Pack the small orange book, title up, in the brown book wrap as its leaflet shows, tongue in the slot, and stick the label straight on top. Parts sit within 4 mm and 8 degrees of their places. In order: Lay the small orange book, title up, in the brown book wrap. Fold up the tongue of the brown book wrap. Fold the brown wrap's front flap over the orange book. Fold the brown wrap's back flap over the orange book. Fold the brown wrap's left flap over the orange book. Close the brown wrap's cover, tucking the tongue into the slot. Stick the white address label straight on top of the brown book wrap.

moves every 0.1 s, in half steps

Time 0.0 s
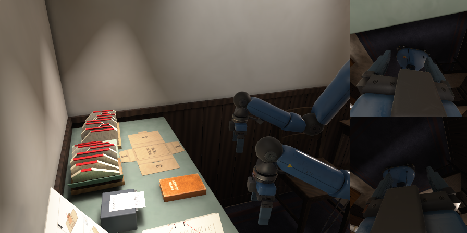C524 R569660517500600500505500600094e644627506 L565660413500600500505500600094e640627400

R500502500 L500502500
R500496500 L500496500
R500482500e498482501 L500482500e498482501
R500466500e498464501 L500466500e498464501
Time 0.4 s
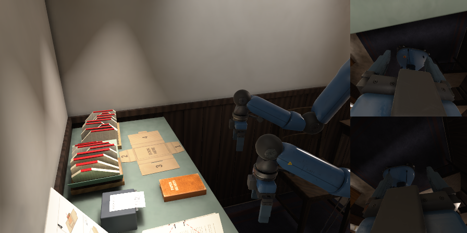C524 R569656517500600500505500600094e644625506 L565656413500600500505500600094e640626400

R500456500e497456500 L500456500e498456501
R502454499e497458500 L502454499e497458500
R502458499e497460500 L502458499e498460501
R500468500e500460500 L500468500e500460500
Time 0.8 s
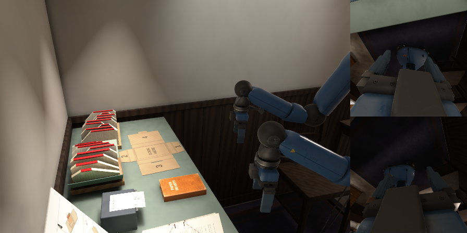C524 R569646516500600500505500600094e644616506 L565646413500600500505500600094e639616400

R500484500e503468500 L500484500e503468500
hold
hold
hold
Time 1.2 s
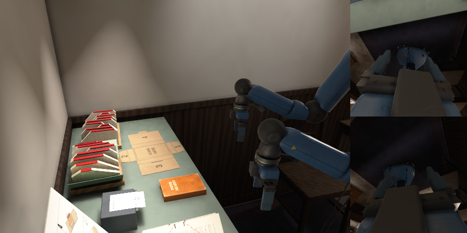C524 R569645516500600500505500600094e644612506 L565645413500600500505500600094e640612400

hold
hold
B501499500
B503496502
B506492503
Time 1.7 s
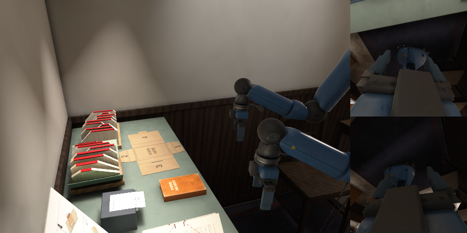C524 R568645517500600500504500600094e644612507 L565645414500600500504500600094e640612400

B509488505
B512484506
B515481508
B517477509
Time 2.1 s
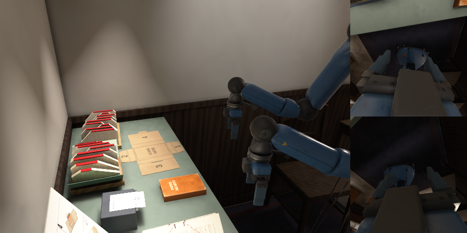C524 R562645521500600500503500600094e638612512 L561645418500600500503500600094e636612406

B519474511
B522471512
B525468513
B527465514
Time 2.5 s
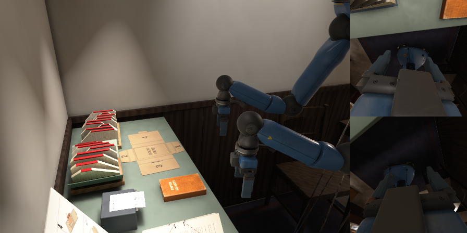C524 R549645530500600500498500600094e626612523 L551645427500600500498500600094e628612417

B528463515
B530461516
B532459517
B533457518
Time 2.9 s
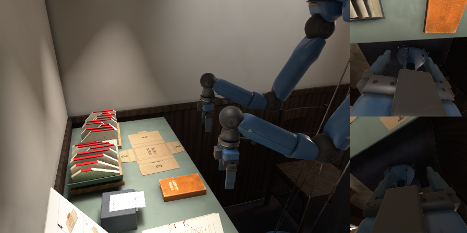C524 R531645541500600500493500600094e610612538 L539645438500600500493500600094e617612431

B534455519
B535454519
B536454519
B537454519
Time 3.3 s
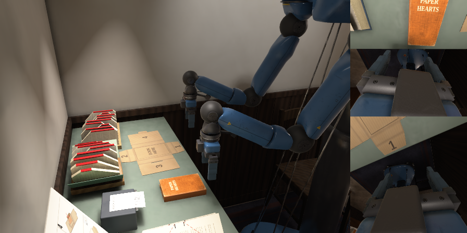C524 R514645551500600500488500599094e590612553 L527645449500600500488500599094e603612448

B537453519
B536453520
B535454520
B535455519
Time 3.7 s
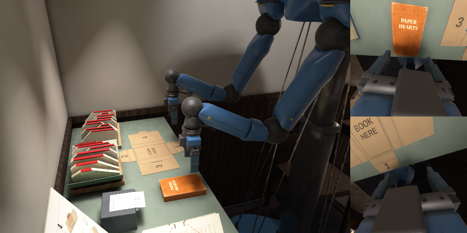C524 R492645561500600500482500598094e568612568 L511645460500600500482500598094e588612463

B534455518
B533457517
B532459517
B531461516
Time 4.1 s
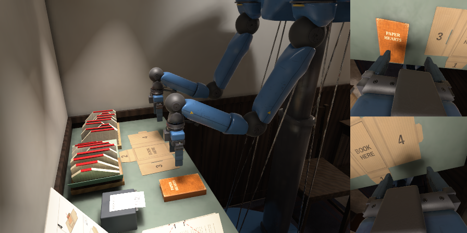C524 R469645570500600500476500597094e547612580 L495645470500600500476500597094e573612477

B529462516
L502502499 B526465514
B524468513
B522471512
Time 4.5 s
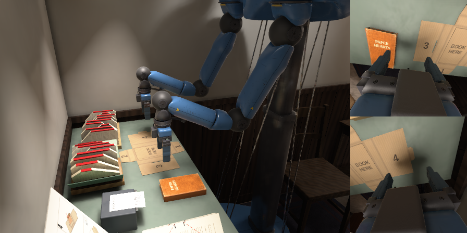C524 R455645575500600500472500596094e530612589 L484645476500600500472500596094e560612487

B520474511
B517477509
B514481508
R502500499 B512485507
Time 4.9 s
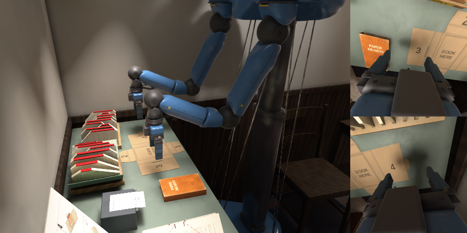C524 R442645579500600500469500595094e518612595 L475645481500600500469500595094e551612494

B509488505
B506492503
B503496502
hold
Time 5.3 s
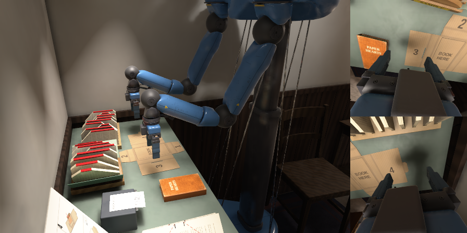C524 R439645580500600500468500595094e514612597 L473645482500600500468500595094e548612496

hold
R509502486498500501460 L507504493501500502460
R514504472497500500460 L509506489502500503460
R517506468497500500460 L509506486502502503460
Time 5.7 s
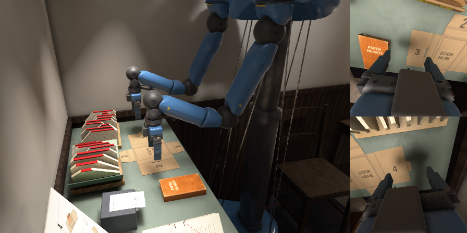C524 R442645576500600499468501595094e515612596 L475646480498600501469498595094e549613496

R519508464496500501500 L511506485502502503500
R529510447494500502460 L516508481504500502460
R539510427494500502460 L520508476505500504460
R545510416491502501460 L522510469505502506460
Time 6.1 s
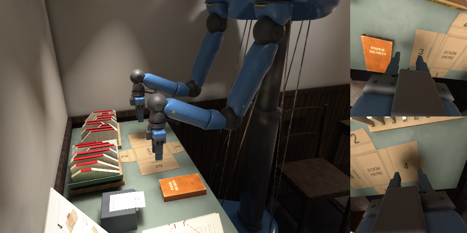C524 R449647562499600494469505595040e519614594 L478647476495600504470495595039e553614495

R547510412490502503460 L526512464505502506460
R549512410491500501467 L527512463506502505469
R546512410491500501500 L527512463506502505500
R546512410488500501500 L527514463507502507500
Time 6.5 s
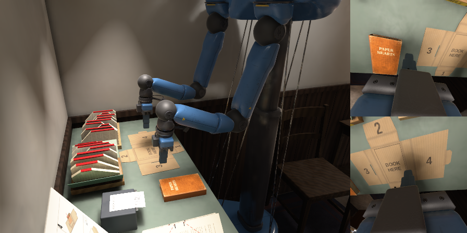C524 R459649542497599488469511594000e525615591 L484649467491599509471489595000e559616493

R547512412488500501500 L529514462506502508500
R547512412490500503500 L529514462505504506500
R547512412491502501500 L529512462506504505500
R547512412491502501500 L529512462507502507500
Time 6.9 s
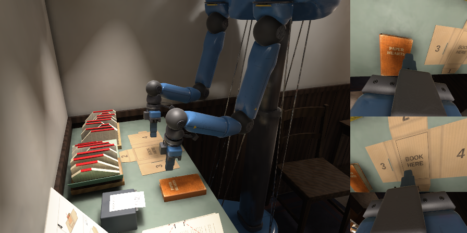C524 R470651523496598481470517594000e529616587 L491652459486598515475482595000e564617491

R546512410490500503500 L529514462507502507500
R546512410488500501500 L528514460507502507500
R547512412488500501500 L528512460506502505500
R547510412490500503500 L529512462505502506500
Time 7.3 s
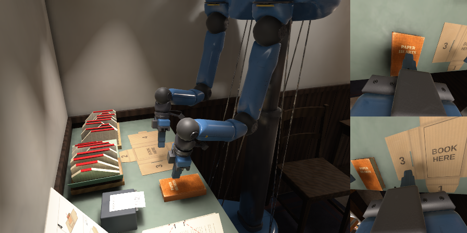C524 R481654503494596473470524592000e531615582 L497654450481596520477476594000e567617489

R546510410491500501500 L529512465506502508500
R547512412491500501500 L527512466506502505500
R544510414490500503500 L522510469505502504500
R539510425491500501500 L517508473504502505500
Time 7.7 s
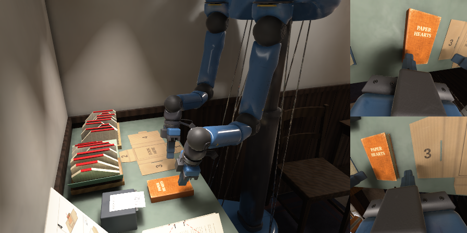C524 R491656483493594467469529591000e532612574 L503656443477594525480470593000e569617487

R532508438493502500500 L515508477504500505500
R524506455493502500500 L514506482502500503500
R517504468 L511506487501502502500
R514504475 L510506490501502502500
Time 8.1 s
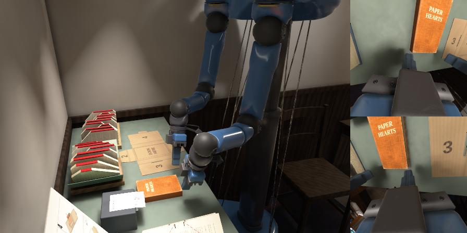C524 R496657474492593464470532590000e533610568 L506657439475593527482468593000e570617485

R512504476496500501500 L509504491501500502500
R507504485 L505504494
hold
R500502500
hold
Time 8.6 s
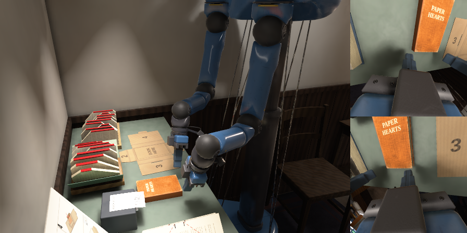C524 R498657471492592462470534589000e534610567 L507658438474593527482468593000e570617485

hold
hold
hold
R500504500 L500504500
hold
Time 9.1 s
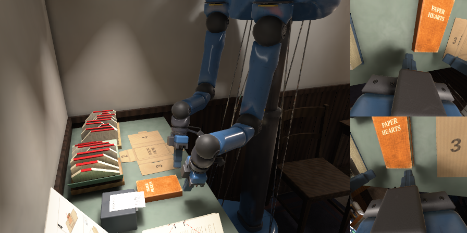C524 R498657471492592462470534589000e534610567 L507658438474593527482468593000e570617485

hold
hold
R480504500 L478504501
R457508499 L456508497
R443510497 L444510494
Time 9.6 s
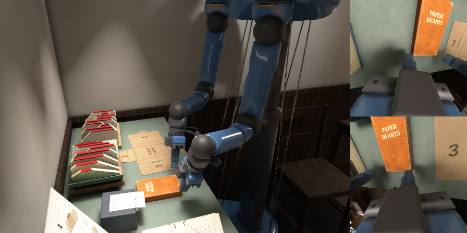C524 R493658471492592462470534589000e531609566 L502658438474593527482468593000e567616483

R436510494 L436510494
R436510494 L435510495
R440512496 L440510496
R453520497 L453518497501500502500
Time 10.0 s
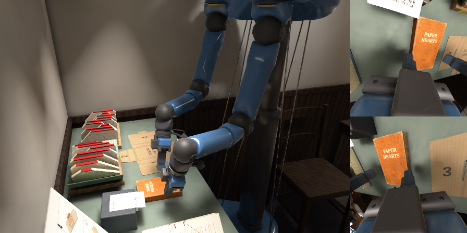C524 R481660470492592462470534589000e524604561 L490660437474593527482467593000e559613478

R469530498 L467530499
R486540498501498502500 L484538502500500500500
R495540496 L495540504
R501528492500500500500 L499530508
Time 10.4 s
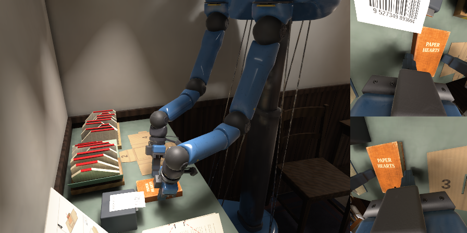C524 R475668469492593463469533589000e521601558 L483668437474593528482467593000e556611476

R505514489 L498516511
R505506489 L498506511
R503502490 L498502511
hold
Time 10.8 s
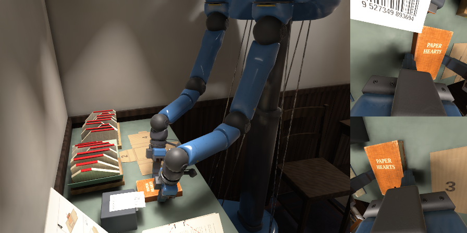C524 R476669467492593463470533589000e520599556 L483670438474593527482468593000e556612477

R501502492
L499502508
hold
R501498492 L499498508
R503476493 L497478510
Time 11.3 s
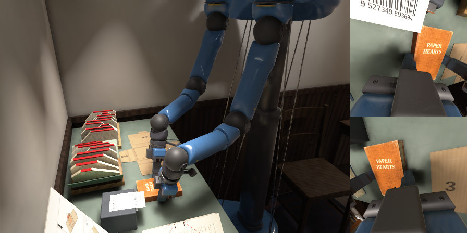C524 R476669467492593464470532590000e520599556 L483669438474593527481468593000e556612477

R502452499 L496454515
R496444522 L495448541
R490452551497498500500 L492456570503500500500
R488472575497496500500 L486476594503498500500
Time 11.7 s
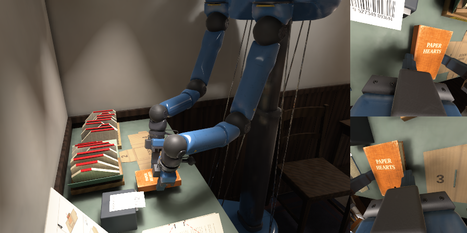C524 R474660474492593464469532590000e522604562 L482660445474593526481468593000e558613481

R484488588 L483492606
R484496593497496500500 L482500612504498502500
R482498592 L482500609
R482500592496496498500 L482500609506498501500
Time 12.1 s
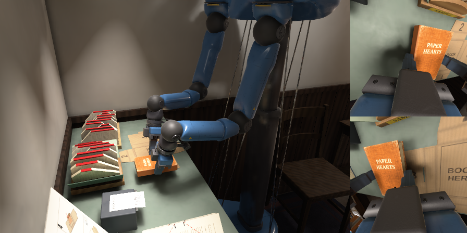C524 R470658496493593464467532589000e526612577 L478658467474593525479469593000e562616491

R482498592496494498500 L482500609
R482498592 L482500609503498500500
R484498593497496500500 L482500609
R484498593 L482500609504498502500
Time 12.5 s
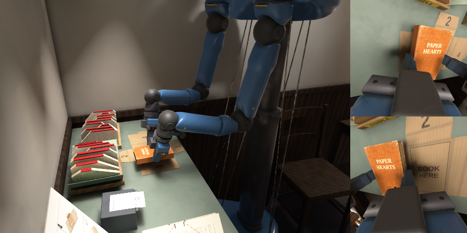C524 R465658517495593463465533588000e530616589 L474658488474593525476469592000e565618497

R484498591497496500500 L483500606504498502500
R487498578 L485498595
R490500564498496501500 L487498581504500502500
R493500545 L490498561
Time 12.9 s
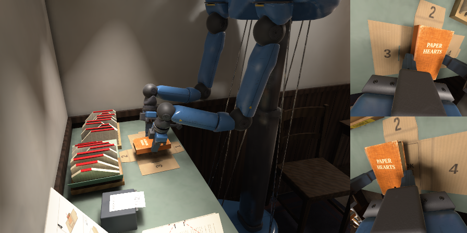C524 R461658536495593463463532587000e533618596 L471658507473593524474469591000e565618501

R495500528 L493498545504500502500
R500500510 L494498526
R503500498
L497500510
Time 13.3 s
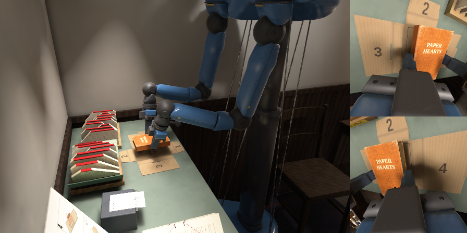C524 R460658541495593464462532587000e534618597 L470658512472593524474469591000e565618502

hold
R503502493 L499502508
R504520492496500498500 L499518508503502500500
R504538492 L497536507
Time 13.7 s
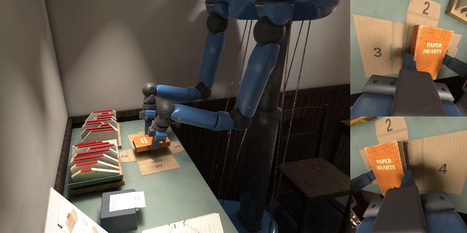C524 R460659541495593464463532587000e534618597 L470659512473593524474468591000e565618502

R507542493496500498500 L497540507503502500500
R507536493496500498500 L497534507503502500500
R504526492 L497526507
R503518493 L497518507
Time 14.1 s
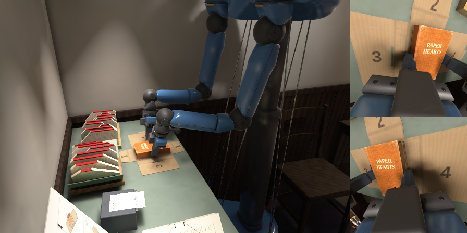C524 R460667541496593463464533587000e535618598 L470667512474593524474469591000e565618502

R502510499 L501508502
R499502506 L504500495
R496494515 L503488490
R494486522 L504476492
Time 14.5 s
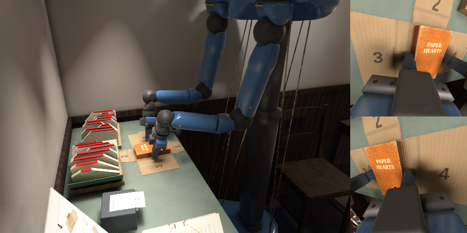C524 R460668542496592462463534587000e535618598 L470668511473593525475468591000e566618502

R489480535502500499500 L499458506
R483476552509500499500 L494448522503500498500
R476488572518502497500 L481468556506500495500
R470504588526502496500 L470494588511500495500
